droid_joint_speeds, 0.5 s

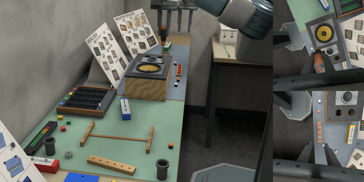R joints 117 72 -112 129 -81 88 -35, 444 -382 1032, 0 0 -100, 100 0 0, 46. L joints 113 6 -101 103 111 -76 2, 486 -89 1076, -1 -2 -100, 100 -1 -1, 29. Torso joints 722. Base. Camera 97 1354 1451, 31 -85 -42, -94 -35 1

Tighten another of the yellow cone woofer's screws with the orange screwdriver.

[0.00, 0.00, 0.00, 0.00, 0.00, 0.00, 0.00, 0.64, -0.18, 0.02, 0.21, 0.00, -0.15, -0.22, -1.95, 1.00, 0.000, 0.000, 0.000, 0.000]
